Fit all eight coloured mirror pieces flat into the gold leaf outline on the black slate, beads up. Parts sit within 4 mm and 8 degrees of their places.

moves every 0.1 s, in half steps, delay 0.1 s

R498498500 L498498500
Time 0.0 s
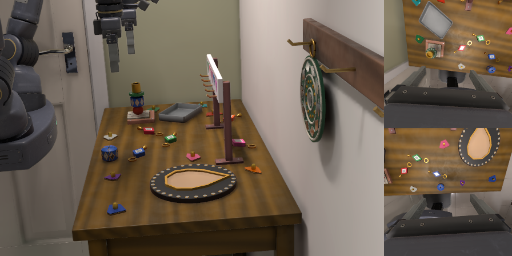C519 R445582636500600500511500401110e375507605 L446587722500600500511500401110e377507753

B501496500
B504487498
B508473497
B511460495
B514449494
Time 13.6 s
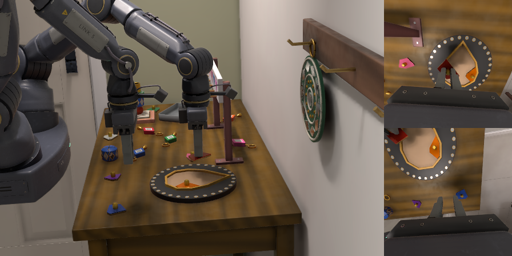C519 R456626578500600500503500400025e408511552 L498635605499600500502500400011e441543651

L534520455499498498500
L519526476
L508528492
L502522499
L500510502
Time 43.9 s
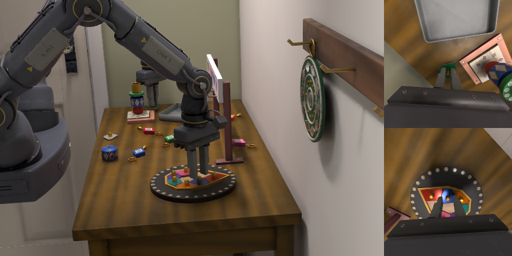C519 R496641590500600500429500430025e443530566 L457644766500600500438500421011e407532737

R501458447500484500500 L506394470500490500500
R502462420502472500500 L508396453500484500500
R505468400502464500500 L514410431500480500500
R506472388500462500500 L520426412500476500500
R506478388500462500500 L524450399500476500500
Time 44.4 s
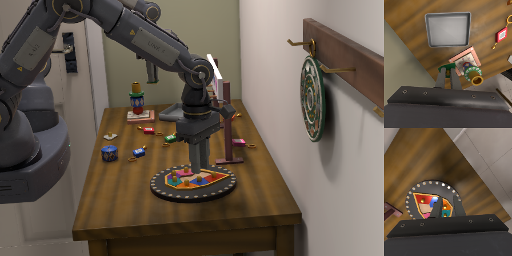C519 R498632572500600500446500416025e437527556 L460619754500600501448500414011e400520727

R505480386500460500500 L524466391498476500500
R503484391500460500500 L524482389498476500500
R505484394498462500500 L525492387500476500500e513494481
R505486408498470500500 L525498387500476500500
R503488424500478500500 L525500387500474500500
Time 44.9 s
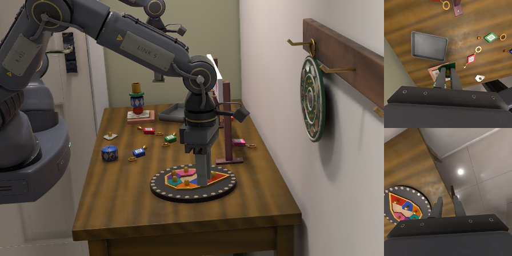C519 R500627544500600500477500403025e432529544 L467613725500600501468501405011e399514719

R501492449500488500500e494514476 L525500385498474500500
R500494469 L527498385498476500500
R500496485 L524498389498476500500
L524500389500476500500
L525500387500474500500
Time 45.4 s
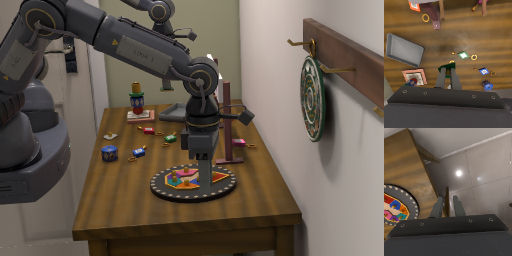C519 R500626534500600500485500401025e430531538 L474613696500600500490500401011e407514712

R498498501 L527498387498474500500
L525498387498474500500
L525498387500476500500
L524498389500476498500
L527500387499476498500
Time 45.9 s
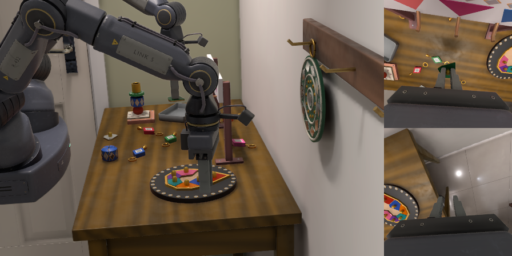C519 R500626534500600500484500401025e430531538 L482613666499600501512501401011e419517699

L526500389498476500500
L524498389498476500500
L525500387500476500500
L525502387500476500500
L526510391499476498500
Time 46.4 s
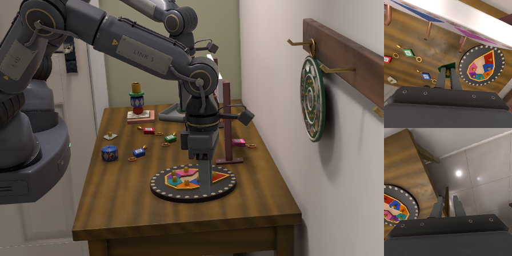C519 R500626534500600500484500401025e430531538 L489613636499600500534501406011e430522680

L525518393499476498500
L522534396498476500500e535560420
L521552402500476500500e534570422
L517572426500482498500
L512588445499486498500
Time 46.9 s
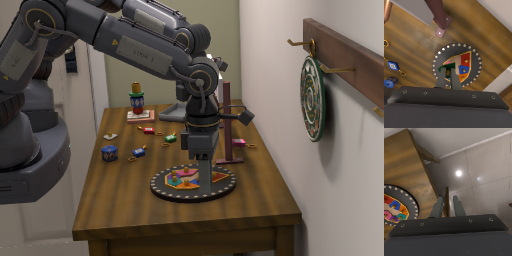C519 R500626533500600500484500401025e430531538 L497624607499600501555501416011e440540655

L506588469
L503574488498496500500
L500554500
L499532504
L497514503
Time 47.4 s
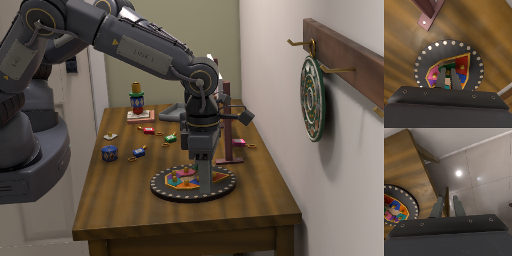C519 R500626534500600500484500401025e430531538 L498642602500600500558500419011e444550650

hold
L498498501
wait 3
R497498503 L497498503
R499498506 L497498505
hold
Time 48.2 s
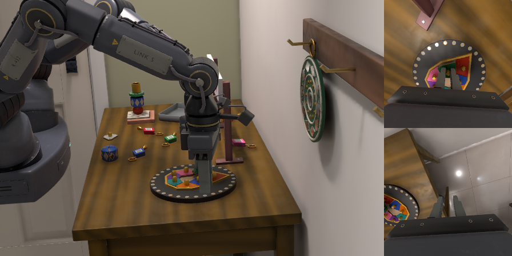C519 R500626534500600500484500401025e430531538 L498643603500600500558500418011e444550649

hold
hold
L500500502
L501502502
L501508502
R498496501 L500510502
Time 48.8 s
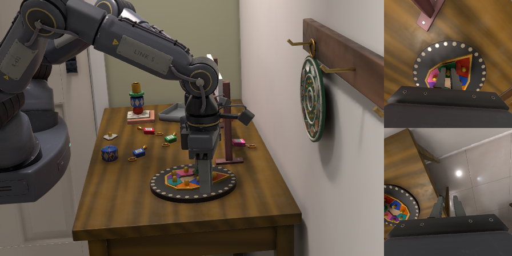C519 R500626534500600500484500401025e430531539 L498643603500600500558500418011e445550650

L498508501
L500506502500500500514
hold
hold
L498498501
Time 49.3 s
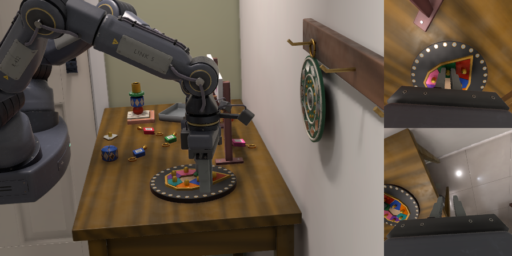C519 R500625534500600500484500401025e430531539 L498645603499600500558500418011e445552649

hold
hold
hold
hold
L498496501
L498486501
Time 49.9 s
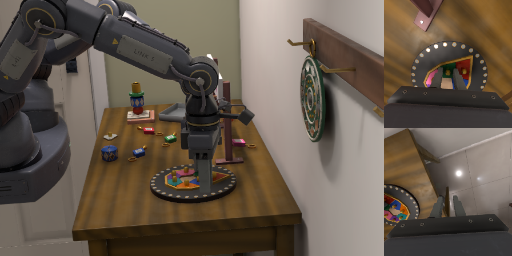C519 R500625534500600500484500401025e430531539 L498645603499600500558500418025e445552649

L497472503
L491460512500502500500
L481456524500504500500
L463462548500512500500
L447472571500522500500
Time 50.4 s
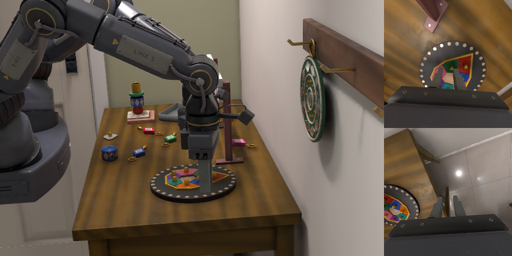C519 R500625534500600500484500401025e430531539 L496637606500600500556500417025e443546652

L434480586500532500500
L431488592500538500500
L429494593500540500500e473448582
L429496593500540500500
L429498591500540500500
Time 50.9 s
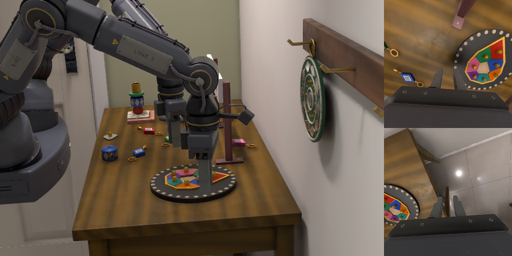C519 R500626534500600500484500401025e430531539 L479634628500600500528500404025e435528670

R498498501 L429498593501540502500
L431498592501538502500
L431498594500540500500
L429500593500540500500
L430500589500538500500
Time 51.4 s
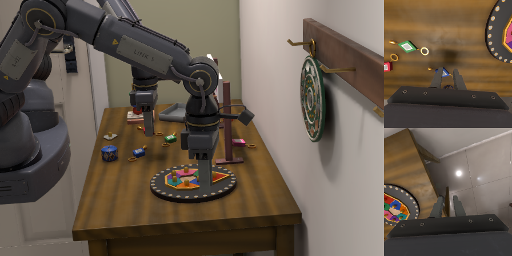C519 R500626534500600500484500401025e430531539 L461633652500600500492500400025e425518689

L431500592502540500500
L431498592502540500500
L432500590501538502500
L431502592500538502500
L432504590500538500500
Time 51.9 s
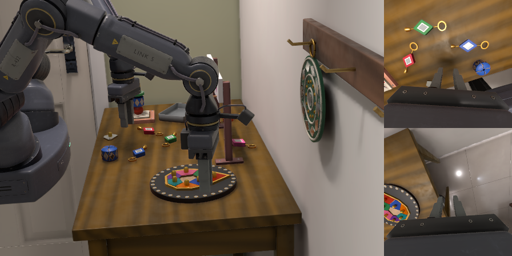C519 R500625534500600500484500401025e430531539 L443634675500600500458500409025e409513705

L434506588500536500500
L444508572502526500500
L456512557502514500500
L470514538500506500500
L485514519500502500500
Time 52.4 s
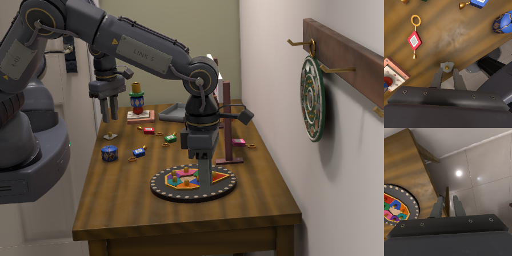C519 R500625534500600500484500401025e431531539 L428637694500600500438500422025e393510714

L494510509
hold
hold
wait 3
L500500500
hold
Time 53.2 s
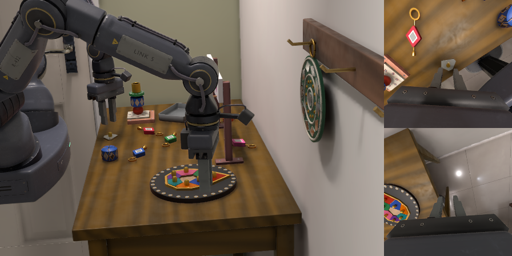C519 R500625534500600500484500401025e431531539 L427638696500600500438500422025e394511714

hold
hold
L498510500
L498524500
L498538500
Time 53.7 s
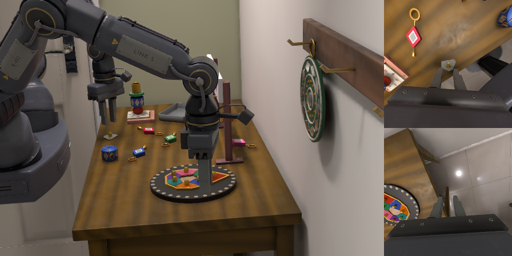C519 R500625534500600500484500401025e431531539 L427639695500600500438500422025e396511714

L498544500
L498538500
L498524500e535516499
L498510500
hold
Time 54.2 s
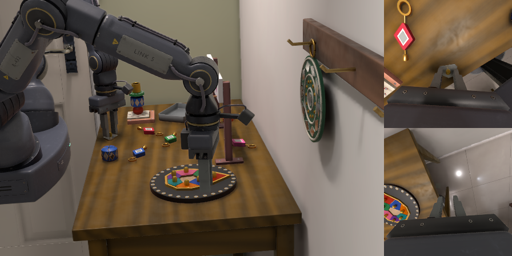C519 R500626534500600500484500401025e431531539 L428648695500600500438500422025e409516713

L498500501
L498500501500500500483
hold
hold
hold
hold
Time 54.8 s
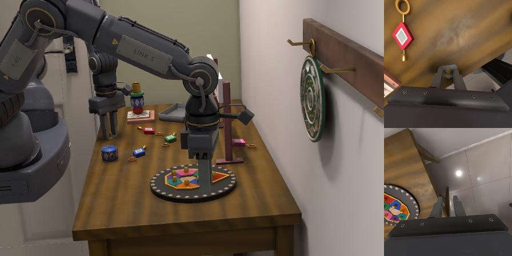C519 R500625534500600500484500401025e430531539 L427649695500600500438500422023e409516714

hold
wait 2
L498498500500500500497
L498486500500500500497
L499472498500500500497
L504456491500500500497
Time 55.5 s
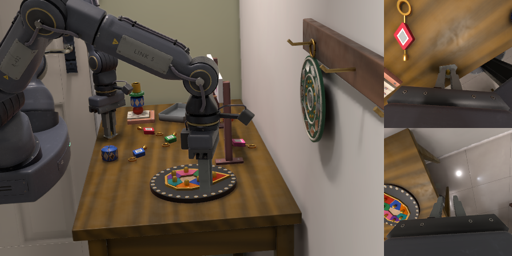C519 R500626534500600500484500401025e431531539 L427647695500600500438500422011e408516714

L511450480500502500505
L528452456500504500500
L540460432500506500500
L551472416500508500500
L554482409498508500500
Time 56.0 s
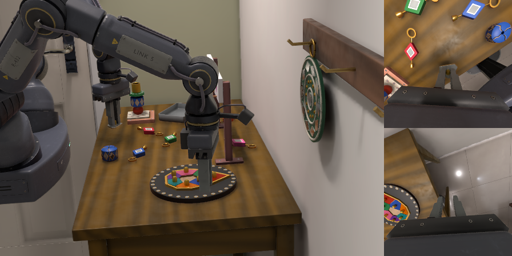C519 R500626534500600500484500401025e431531539 L436635682500600501435500424011e402512711

L557490405498508500500
L555494407498510500500
L555498407500510500500
L557498405500510498500
L557498407499508498500
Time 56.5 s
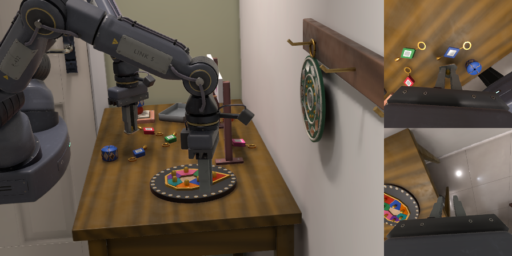C519 R500626534500600500484500401025e430531539 L450634660499600501429500429011e417516702

L557498407498508500500
L557500407500508500500
L557500407500510498500
L555500407499510498500
L554498409498510500500
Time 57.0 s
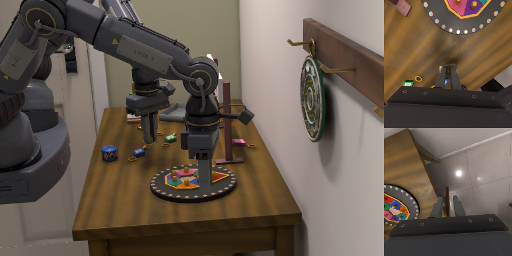C519 R500626534500600500484500401025e430531539 L466634635500600501424500435011e432524687

L556500409498510500500
L557500405498508500500e541556436
L557502407500508498500e536560433
L554506411500508498500
L550510418499508498500
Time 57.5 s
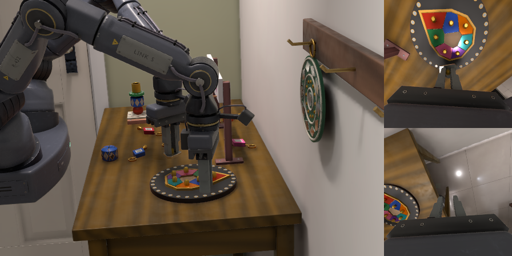C519 R500626534500600500484500401025e430531539 L481634610499600501419500442011e442537670

L542514432
L530522454
L517530473
L506528491
L500520500
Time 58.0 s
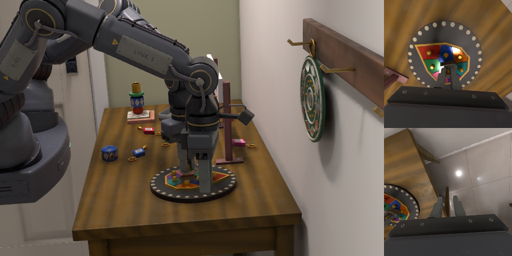C519 R500626534500600500484500401025e430531539 L489640597500600500417500444011e447550656

L497510503
L498504501
hold
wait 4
L497496503
hold
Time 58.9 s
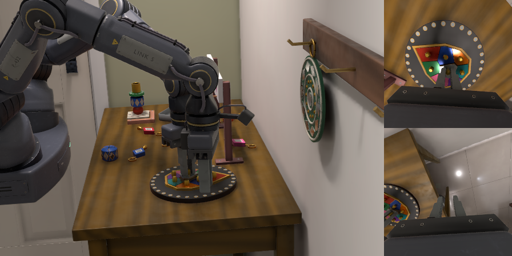C519 R500626534500600500484500401025e430531539 L489643597500600500417500444011e447552655

hold
hold
L500502502
L500504502
L498508501
L498510501
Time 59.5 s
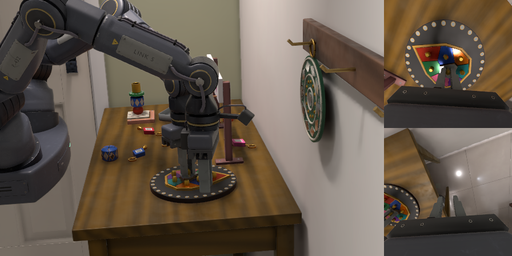C519 R500626534500600500484500401025e430531539 L489643597500600500417500444011e447552655

L498510501
L500506502500500500514
hold
hold
L498498501
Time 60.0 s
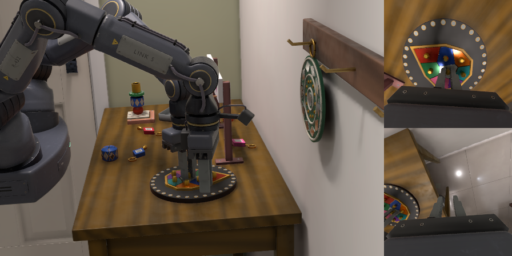C519 R500626534500600500484500401025e430531539 L490645597500600500417500444011e448553655

hold
hold
L498496501
L498484501
L498466501500500500540
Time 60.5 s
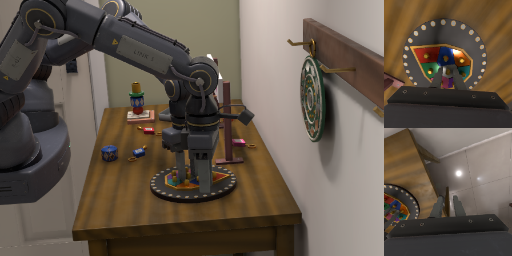C519 R500626534500600500484500401025e430531539 L489645597500600500417500444025e448553655

L500438500500500500540
L502412500500500500540
L504394499500500500540
L509394498500500500540
L511406497500500500540
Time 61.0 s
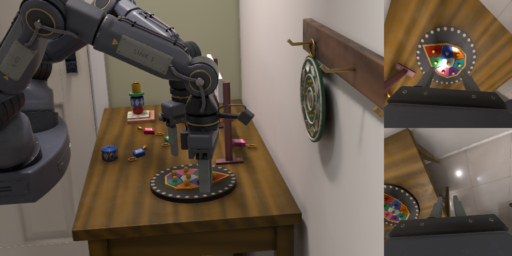C519 R500626534500600500484500401025e430531539 L490625596500600500417500444073e444546656

L511424497500500500529
L507448498
L504466501
L500484502
hold
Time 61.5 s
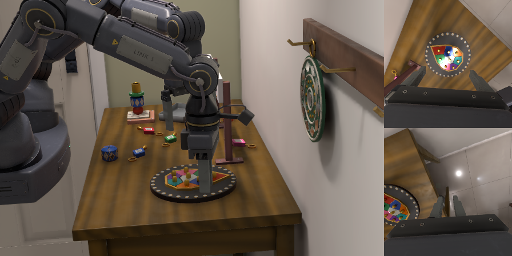C519 R500626534500600500484500401025e430531539 L493610596500600500417500444110e442542655

hold
hold
hold
hold
hold
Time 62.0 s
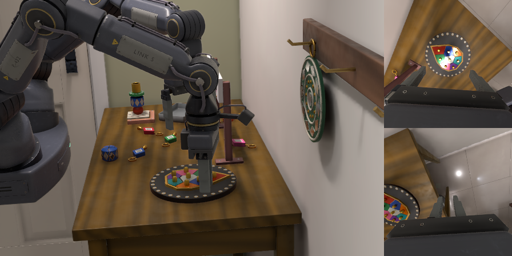C519 R500626534500600500484500401025e430531539 L493610596500600500417500444110e442542654

hold
hold
hold
hold
hold
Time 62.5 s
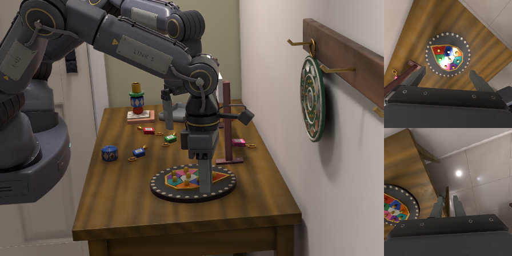C519 R500626534500600500484500401025e430531539 L493610596500600500417500444110e442542654

done
